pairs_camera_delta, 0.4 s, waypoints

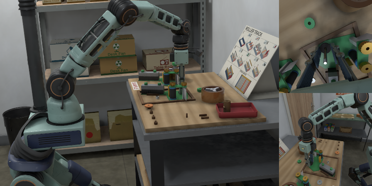R 193 -22 1894, 5 95 31, -8 31 -95, 34. Base. Camera 614, -5 -95 -31

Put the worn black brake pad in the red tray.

position x=+2 y=-83 z=-36 rotation rx=+0.1 ry=+0.3 rz=+0.0 grip=-5 | base forward=+0 left=+0 turn_left=+0.0
